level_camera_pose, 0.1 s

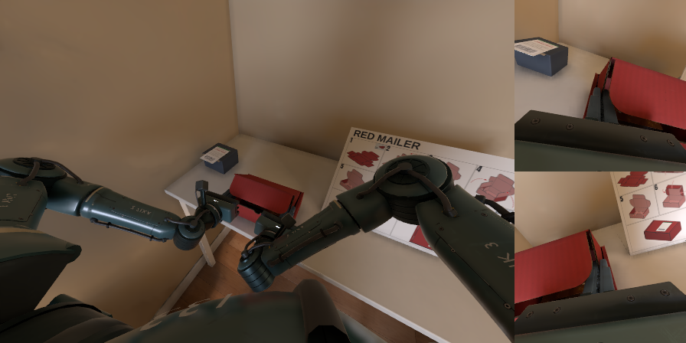R 97 416 312, 47 23 85, 87 6 -49, 2. L -70 416 393, 42 24 88, 91 -6 -42, 2. Base. Camera 512, 0 65 76, 100 0 0
R524604328547523585587506451002 L482604348542524588591494458002 B500500500

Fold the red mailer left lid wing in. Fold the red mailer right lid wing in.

R524604328547523585587506451020 L483604348543523587590494458003
